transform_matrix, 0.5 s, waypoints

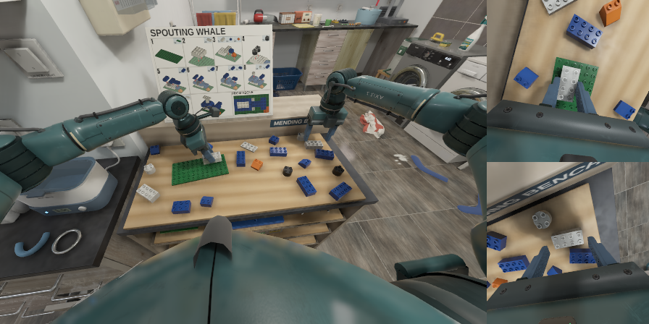R 553 -355 63, 0 0 -100, -12 -99 0, 74. L 516 52 57, 3 -30 -95, -99 -14 1, 30. Base. Head -7 48. Camera 107 -10 464, 66 -9 -74, -13 -99 0
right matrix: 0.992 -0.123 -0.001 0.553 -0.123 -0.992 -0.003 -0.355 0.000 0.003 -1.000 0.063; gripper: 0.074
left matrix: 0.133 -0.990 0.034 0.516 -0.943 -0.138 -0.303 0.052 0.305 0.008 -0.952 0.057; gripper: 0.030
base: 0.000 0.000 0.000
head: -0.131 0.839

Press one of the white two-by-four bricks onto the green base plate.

right matrix: 0.992 -0.124 0.008 0.554 -0.124 -0.992 -0.004 -0.355 0.009 0.003 -1.000 0.057; gripper: 0.070
left matrix: 0.133 -0.990 0.044 0.517 -0.942 -0.140 -0.304 0.053 0.307 -0.001 -0.952 0.052; gripper: 0.000
head: -0.130 0.838
